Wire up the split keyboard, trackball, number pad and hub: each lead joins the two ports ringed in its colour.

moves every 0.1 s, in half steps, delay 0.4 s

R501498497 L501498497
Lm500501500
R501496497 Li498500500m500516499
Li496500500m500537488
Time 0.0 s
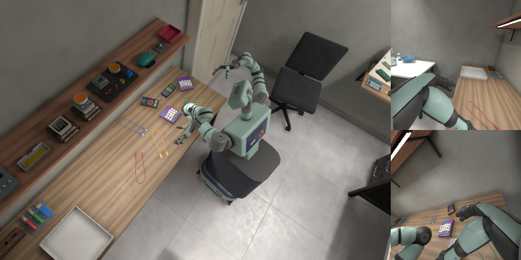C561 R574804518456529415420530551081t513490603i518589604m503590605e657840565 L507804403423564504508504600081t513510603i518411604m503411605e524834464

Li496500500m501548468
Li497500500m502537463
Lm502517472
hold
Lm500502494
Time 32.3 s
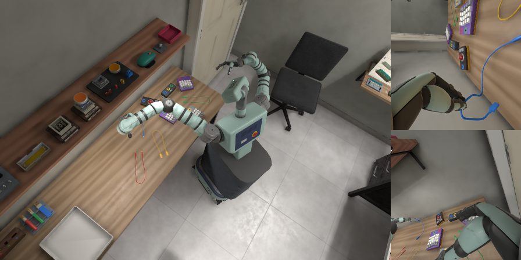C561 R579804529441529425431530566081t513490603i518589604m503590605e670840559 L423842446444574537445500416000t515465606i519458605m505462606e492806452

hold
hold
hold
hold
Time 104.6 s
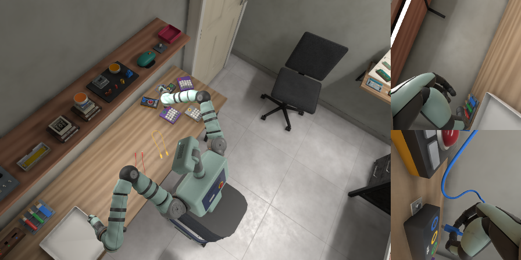C561 R483864528539558572417488555000t515530591i516545592m505538553e546798466 L411819283455589501562533429014t514479590i514442591m505464562e454778333

hold
R502496496t500504498
hold
hold
hold
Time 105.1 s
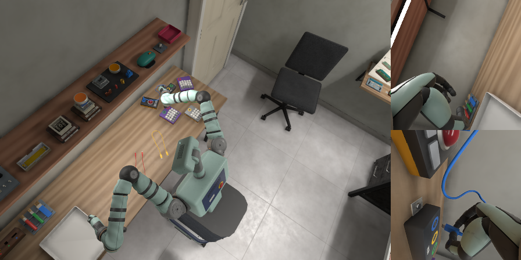C561 R483864528539558572417488555000t515530590i516545592m505537555e546799466 L411819283455589501562533429014t514479590i514442591m505464562e454778333

R502500499t501505498i501495497
R502504499t501506498i501494497m500501499
R502504499t501506497
R502502499
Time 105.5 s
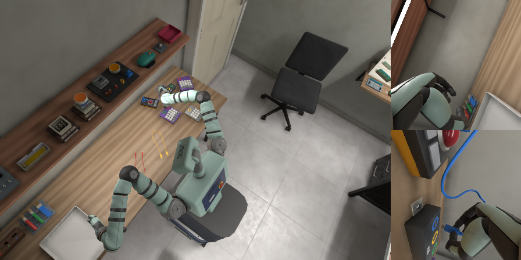C561 R483864528539558572417488554000t514530590i516545592m505537555e546798466 L411819283455589501562533429014t514479590i514442591m505464562e454778333

Rm500500499
hold
Ri501494496
hold
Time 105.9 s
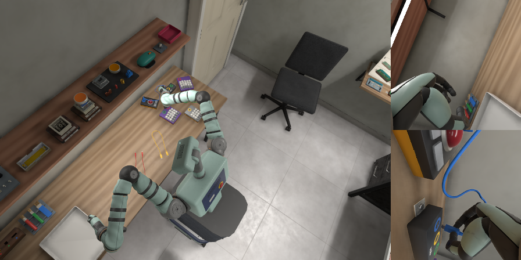C561 R483865528539558572417488555000t514530590i516545592m505538554e545799466 L411819283455589501562533429014t514479590i514442591m505464562e454778333

hold
R502500496
R502504492
R501506494
R501504497
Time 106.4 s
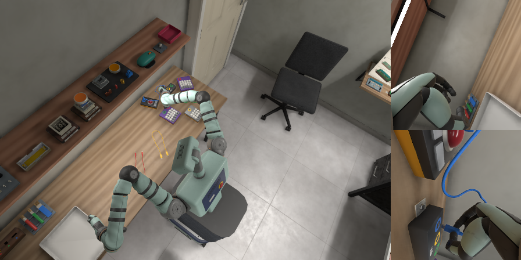C561 R483866528539558572417488555000t514530590i516545592m505537553e545799466 L411819283455589501562533429014t514479590i514442591m505464562e454778333

R502502499
Rt501506497i501493496
Rt501507497i501492496
Rt501509496i502491495
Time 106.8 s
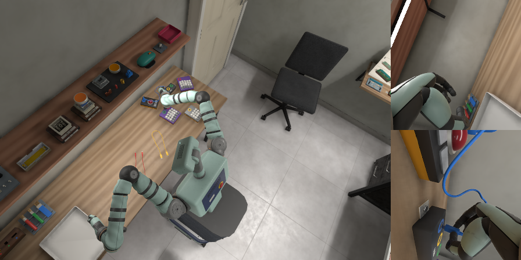C561 R483867527539558572417488554000t514530590i516545592m505537553e545800466 L411819283455589501562533429014t514479590i514442591m505464562e454778333

Rt502511495i503489493
R503500498t503513493i503487491
R503504498t503514492i503486490
R503506498
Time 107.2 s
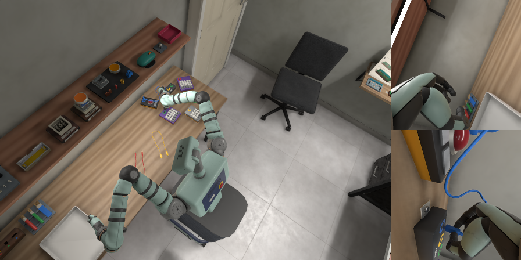C561 R483867527539558572417488555000t513530590i515545592m505537553e544800466 L412819283455589501562533429014t514479590i514442591m505464562e454778333

R503506498t503513493
R502508496
R504510495
hold
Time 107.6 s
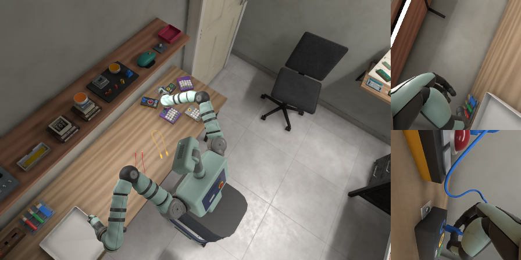C561 R483868527539558572417488555000t513531590i516545592m505537553e544800466 L412819283455589501562533429014t514479590i514442591m505464562e454778333

hold
hold
hold
hold
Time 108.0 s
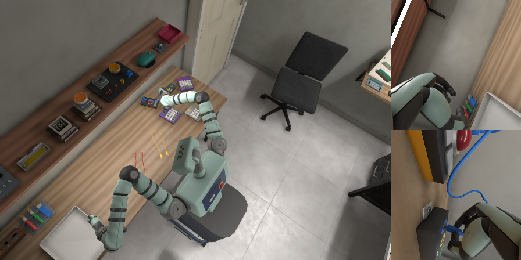C561 R483868527539558572417487555000t512532589i516546593m505537553e544801466 L412819283455589501562533429014t514479590i514442591m505464562e453779333

hold
hold
hold
hold
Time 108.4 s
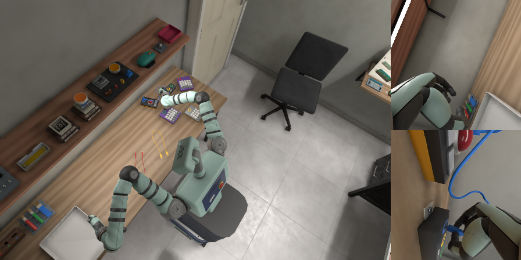C561 R483869527539558572417487555000t512532589i516546593m505537553e544801466 L412819283455589501562533429014t514479590i514442591m505464562e453779333

R501506494
R500506493
R500506493
R500508493
hold
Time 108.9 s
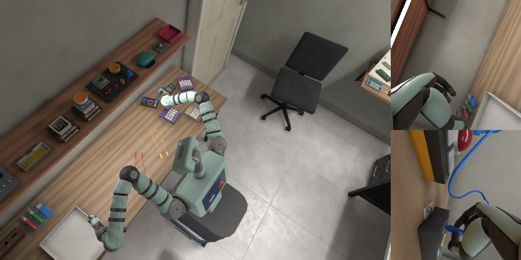C561 R483869527539558572417487555000t512532589i516546593m505537553e544801466 L412819283455589501562533429014t514479590i514442591m505464562e453779333

R501508494
hold
hold
hold
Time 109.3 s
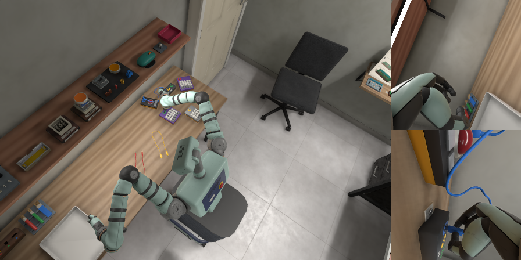C561 R483869526539558572417487555000t512532589i516546593m505537553e544801466 L412819283455589501562533429014t514479590i514442591m505464562e453779333

hold
hold
hold
hold
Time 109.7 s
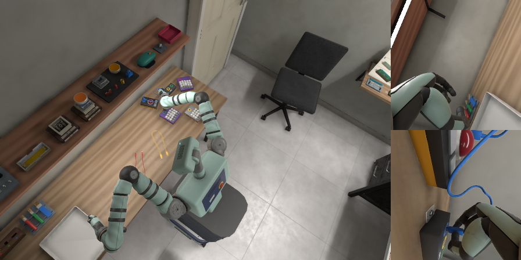C561 R483869526539558572417487555000t512532589i516546593m505538553e543801466 L412819283455589501562533429014t514479590i514442591m505464562e453779333

hold
hold
hold
hold
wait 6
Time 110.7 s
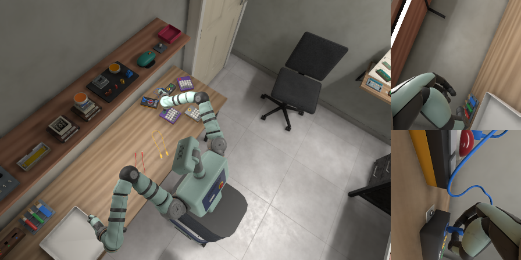C561 R483869526539558572417487555000t512532589i516546593m505538553e543801466 L412819283455589501562533429014t514479590i514442591m505464562e454779333

hold
hold
hold
hold
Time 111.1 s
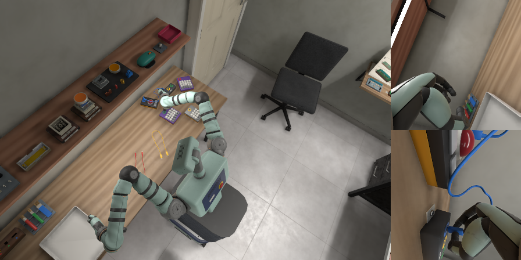C561 R483869526539558572417487555000t512532589i516546593m505538553e543801466 L412819283455589501562533429014t514479590i514442591m505464562e454779333

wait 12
R504502500t505517490i504480485
Rt506518489i505480484
R504502500t506518488i505479483
R506502501
hold
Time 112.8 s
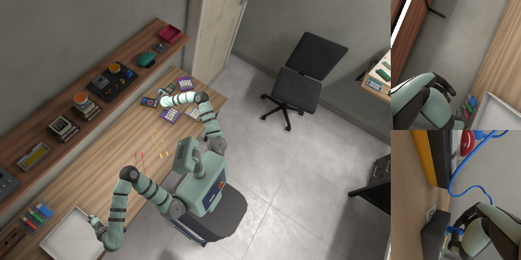C561 R483869526539558572417487555000t512532589i516546593m505538553e543801466 L412819283455589501562533429014t514479590i514442591m505464562e454778333

hold
hold
hold
hold
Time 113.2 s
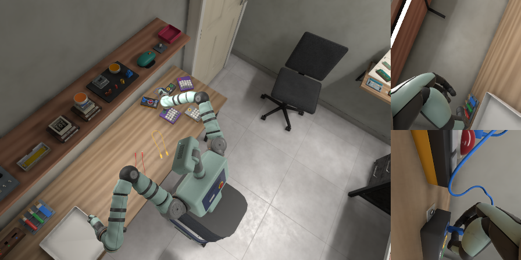C561 R483869526539558572417488555000t512532589i515546593m505538553e544801466 L412819283455589501562533429014t514479590i514442591m505464562e454778333

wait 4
R503506498
R504508500
R504510500
R504512500
R504516500
R504516500
hold
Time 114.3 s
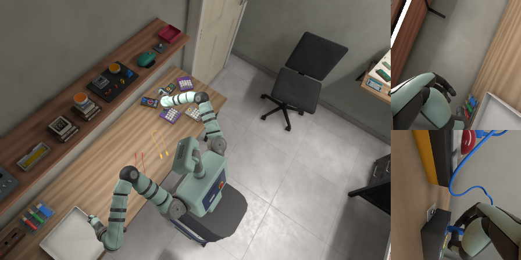C561 R483870526539558572417487555000t512533589i515546593m505538553e544801466 L412819283455589501562533429014t514479590i514442591m505464562e454778333

hold
R504512500
R506512501
hold
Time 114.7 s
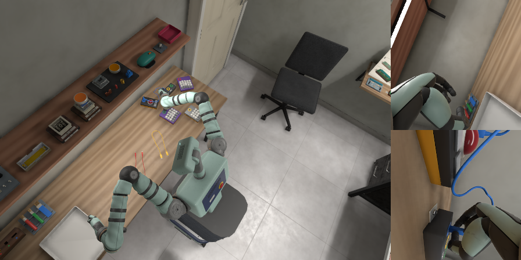C561 R483871526538558572417487555000t512533589i515546593m505538553e543802466 L412819283455589501562533429014t514479590i514442591m505464562e453779333

hold
R504504500t505516490i505481485
R503498498t503507496i502492492m500500502
R502494499t502495500i500504497m500500505
Rt502490502i499509498m500499506
R503494498t502489503i499510500m500499506
R502492496t501493502i499508501m500500505
R497488488t500498500i499503501m500500505
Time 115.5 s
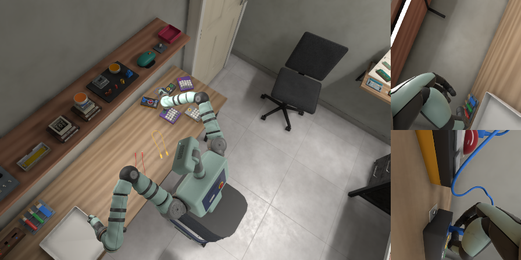C561 R483870526539558572417488555000t512532589i515546593m505538553e544802466 L411819283455589501562532429014t514479590i514442591m505464562e453779333

R491480478t500498499i500502500m500500504
R482468464m500500502
R476458451i500501500
R473448446
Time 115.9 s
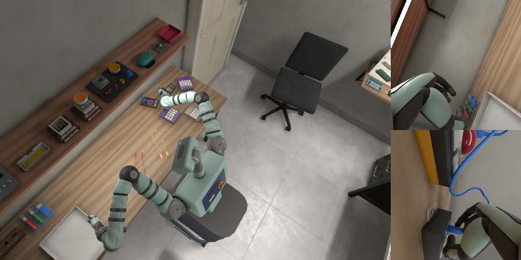C561 R483870526539558572417488554011t515523591i514556591m505536560e544801466 L412819283455589501562533429014t514479590i514442591m505464562e454778333

R473442446
R480444461
R491452478
R498472489
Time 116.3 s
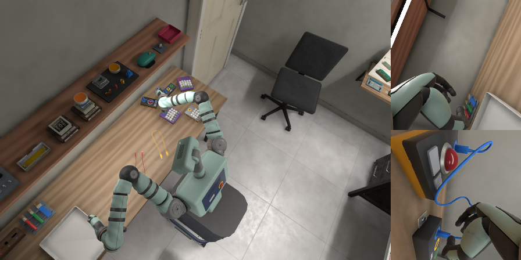C561 R479864519538558572417488554014t515521590i514558591m505537563e542796463 L412819283455589501562533429014t514479590i514442591m505464562e454778333

R501490497
hold
hold
hold
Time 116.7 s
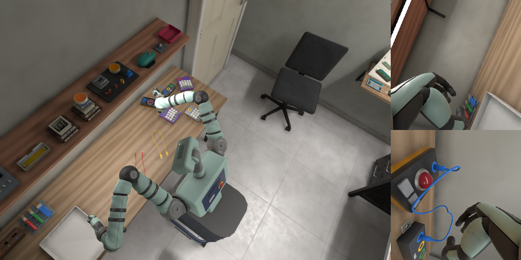C561 R475852510539558572417488554014t515521590i514558592m505537563e541789459 L411819283455589501562533429014t514479590i514442591m505464562e454778333

hold
R503480498
R503462498
R503446498
